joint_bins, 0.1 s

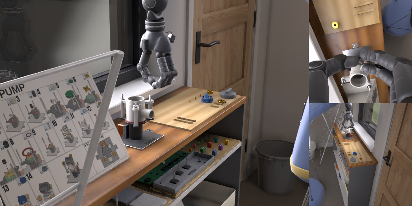R joints 126 8 -109 109 -66 30 23, 621 125 1021, -1 -1 -100, -98 22 1, 4, tips 0 -15 159, 15 8 159, -15 15 161. Torso joints 579. Camera -175 1274 1427, 54 -78 -32, -82 -57 0

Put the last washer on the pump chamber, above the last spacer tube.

127 125 129 127 128 127 130 0 128 128 128 128 128 128 128 128 128 128
